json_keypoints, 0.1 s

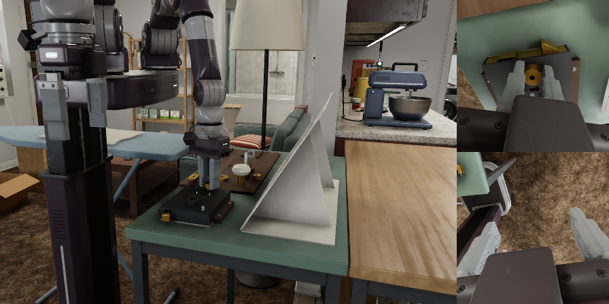R 189 -478 248, 1 1 -100, 0 -100 -1, 94. L 314 -146 50, 0 0 -100, 90 -44 0, 23. Base. Camera 532 -983 352, -19 95 -25, 98 20 1
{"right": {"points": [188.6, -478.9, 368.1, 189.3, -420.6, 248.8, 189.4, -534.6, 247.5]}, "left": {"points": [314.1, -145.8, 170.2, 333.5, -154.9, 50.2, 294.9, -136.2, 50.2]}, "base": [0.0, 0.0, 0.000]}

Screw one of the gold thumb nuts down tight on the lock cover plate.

{"right": {"points": [188.5, -478.9, 368.1, 189.3, -420.6, 248.8, 189.4, -534.6, 247.5]}, "left": {"points": [314.5, -145.9, 170.9, 320.5, -153.8, 50.9, 308.1, -137.7, 50.9]}, "base": [0.1, 0.0, 0.000]}
